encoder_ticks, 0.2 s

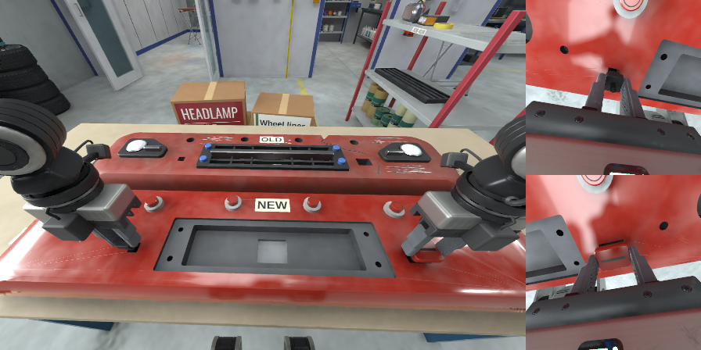R joints 123 84 -120 142 -83 91 -122, 256 -288 31, -7 0 -100, -2 -100 0, 48. L joints 125 73 -122 142 99 -84 64, 270 249 37, -4 0 -100, -3 -100 0, 24. Torso joints 419. Base. Head 0 45. Camera 121 0 349, 71 0 -71, 0 -100 0
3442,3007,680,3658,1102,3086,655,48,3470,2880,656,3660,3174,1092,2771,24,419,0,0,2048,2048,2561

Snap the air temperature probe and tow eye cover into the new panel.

3434,3010,676,3658,1092,3081,652,38,3462,2880,652,3660,3165,1098,2772,0,419,0,0,2048,2048,2561
